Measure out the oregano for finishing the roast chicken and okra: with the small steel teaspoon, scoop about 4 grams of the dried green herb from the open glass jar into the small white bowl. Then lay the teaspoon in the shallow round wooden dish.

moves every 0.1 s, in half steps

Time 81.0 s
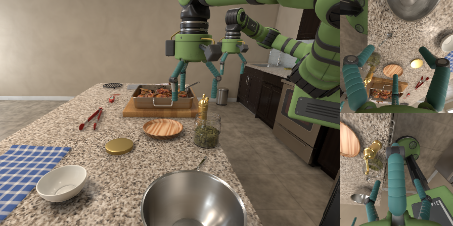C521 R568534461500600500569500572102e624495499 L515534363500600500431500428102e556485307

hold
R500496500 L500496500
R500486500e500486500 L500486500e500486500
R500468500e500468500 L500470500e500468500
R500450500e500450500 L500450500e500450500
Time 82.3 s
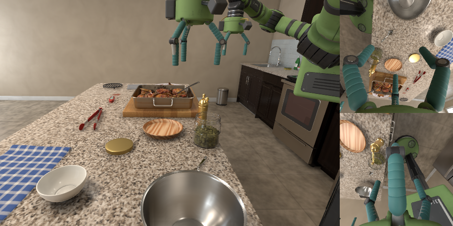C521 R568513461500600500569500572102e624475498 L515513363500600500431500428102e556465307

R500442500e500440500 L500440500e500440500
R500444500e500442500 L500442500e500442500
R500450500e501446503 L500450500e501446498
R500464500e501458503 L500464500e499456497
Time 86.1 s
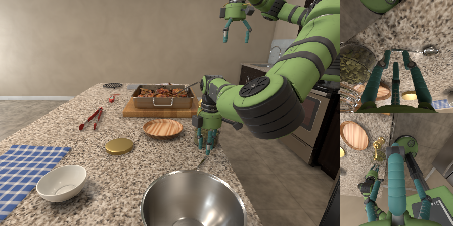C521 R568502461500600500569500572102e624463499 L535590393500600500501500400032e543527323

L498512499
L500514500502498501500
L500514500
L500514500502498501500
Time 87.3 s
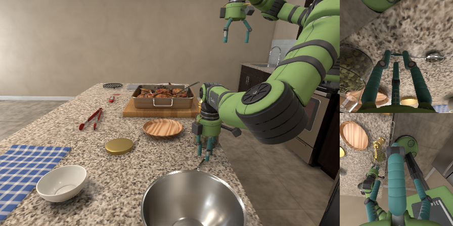C521 R568502461500600500569500572102e624463499 L535597392500600500505500400032e545529324

L500516500
L500516500
L500516500
L500514500
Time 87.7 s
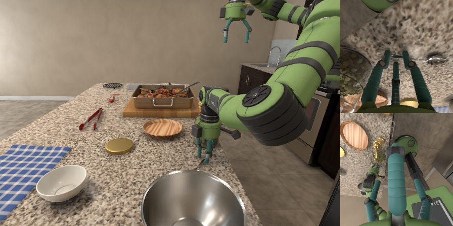C521 R568502461500600500569500572102e624463499 L535599392500600500505500400032e546530324

L500514500
L500512500
L500500500
hold
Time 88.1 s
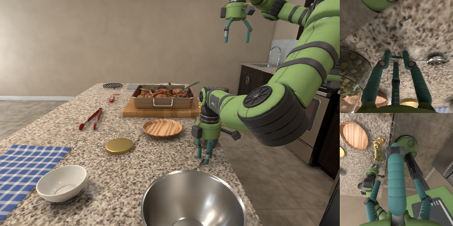C521 R568502461500600500569500572102e624463499 L535599392500600500505500400032e546531324

hold
hold
hold
hold
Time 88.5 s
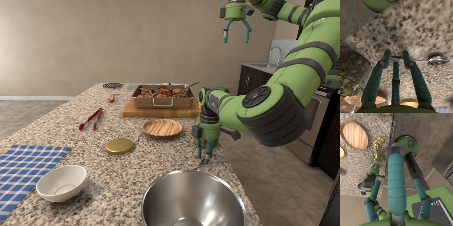C521 R568502461500600500569500572102e624463499 L535599392500600500505500400032e546531324

L500500500500500500468
hold
hold
hold
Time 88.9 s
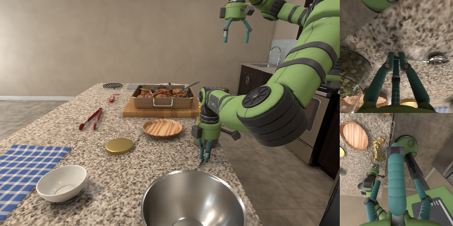C521 R568502461500600500569500572102e624463499 L535599392500600500505500400015e546531324

L500496500
L500484500
L500466500
L500440500
L501428498
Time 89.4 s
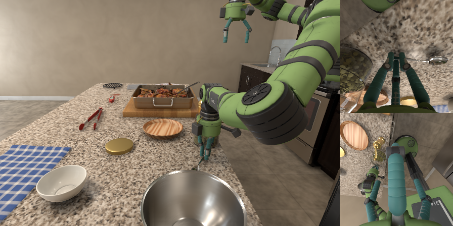C521 R568502461500600500569500572102e624463499 L535597392500600500505500400015e545529324

L501442498
L501466498
hold
hold
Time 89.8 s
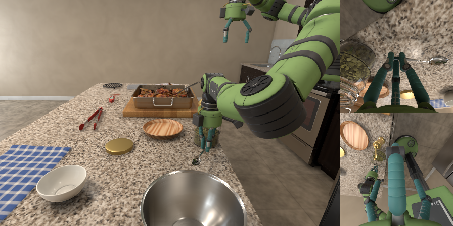C521 R568502461500600500569500572102e624463499 L535588392500600500505500400015e543526323

hold
L505482504504504500500
L513460511507508498500
L523422519515516495500
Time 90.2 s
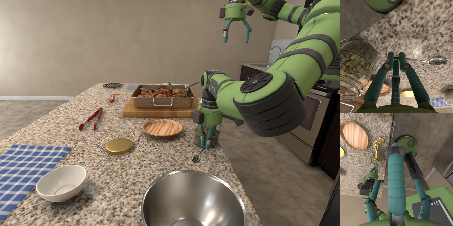C521 R567502461500600500569500572102e624463499 L536585393500600502503502400015e543525322

L534392528520522493500
L540366535526530488500
L549358540529536485500
L555368542533542480500
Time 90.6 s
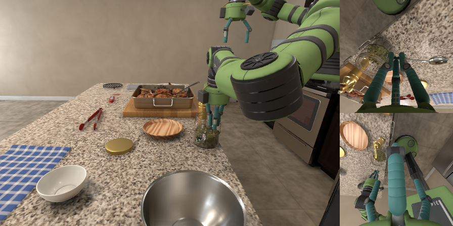C521 R568502461500600500569500572102e624463499 L541568397506599513491513401015e539518320

L560386546537546476500
L560410551539550470500
L559430552541554464500
L554444555541556460500
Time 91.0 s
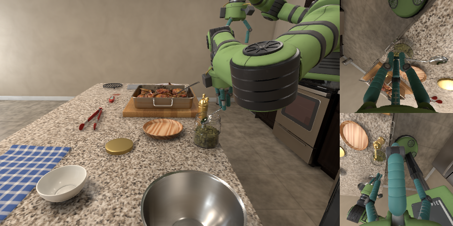C521 R568502461500600500569500572102e624463499 L551552406528591529468538413015e537514320

L548454554539558455500
L540458558536558451500
L534464558530556449500
L525474559526554448500
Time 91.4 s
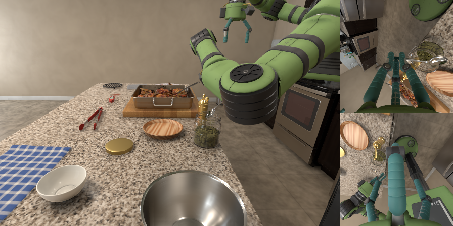C521 R568502461500600500569500572102e624463499 L558545414559574532457562434015e536523329

L515486557520550448500
L503508548515542450500
L494530538511530455500
L484552524506518462500e504528553
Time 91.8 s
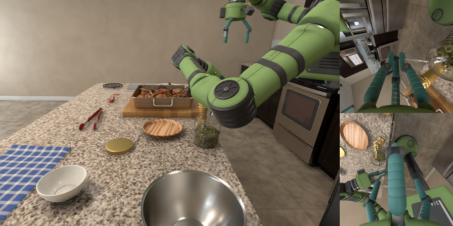C521 R567502461500600500569500572102e624463499 L558547422582553521463577449015e536532345

L481566512504508467500e507520533
L477570504501504475500e507514522
L477568500501500481500e504510517
L477562500501500487500e498502516
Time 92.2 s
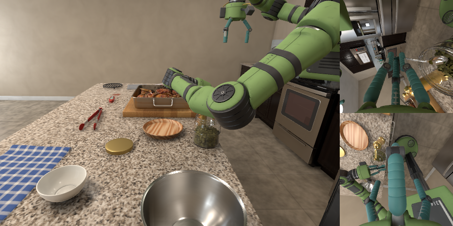C521 R568502461500600500569500572102e624463499 L555557422589540520473583450015e537535349

L477554500499500491500e496500516
L474548501e495500518
L477542500
L477538500500500504500
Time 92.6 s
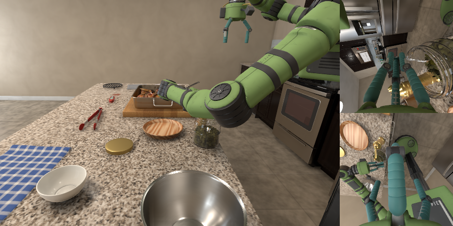C521 R568502461500600500569500572102e624463499 L551564423591537520476583450015e536535352

L479532499500500511500
L483526500499500519500
L487518499499500525500
L492510499499500532500
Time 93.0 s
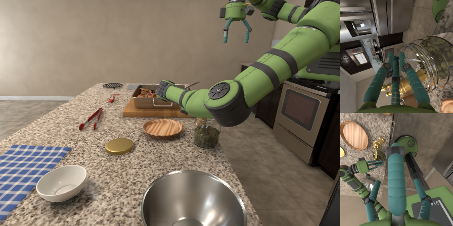C521 R568502461500600500569500572102e624463499 L549568422587546519468581450015e536535353

L496504499499502536500
L505496498498506538500
L511492498498510538500
L519488496498514540500
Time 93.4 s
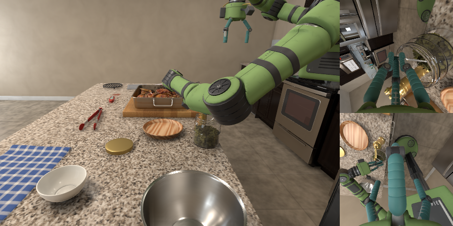C521 R568502461500600500569500572102e624463499 L549568422578560517454574451015e534532349

L524486494498518540500
L527486491498524544500
L530488488497528546500
L534492485498530551500
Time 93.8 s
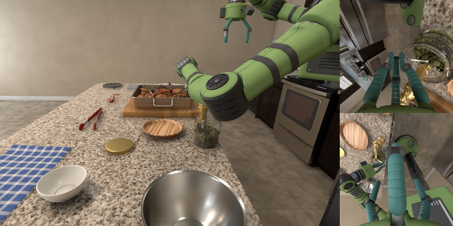C521 R568502461500600500569500572102e624463499 L553566421562578507431558457015e533530349

L535496481499530553500
L534502479500530556500
L532506478501530558500e488486510
L528510476503530559500e485480511
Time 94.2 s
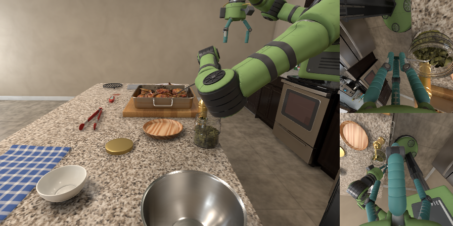C521 R568502461500600500569500572102e624463499 L559566418536593499411534470015e531528350

L524510475505528560500e482476514
L518510475508526559500e484476513
L515508478509524555500e484480515
L509506482509518544500e488482515
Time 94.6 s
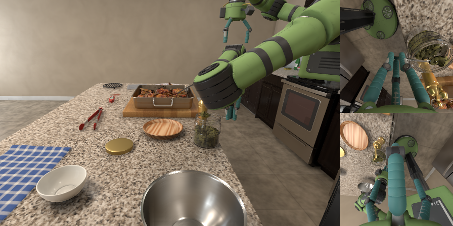C521 R568502461500600500569500572102e624463499 L561568414505600500401505484015e529525352

L505502487509514533500e491486514
L503500493506508519500e493492508
Le496496505
hold
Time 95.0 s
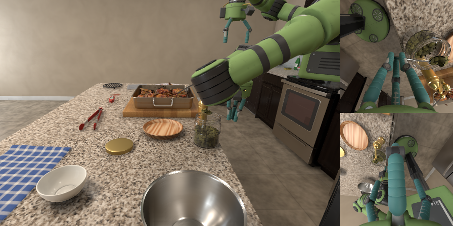C521 R568502461500600500569500572102e624463499 L562568413494600503401494489015e527523354

hold
hold
hold
L491498495501498503500
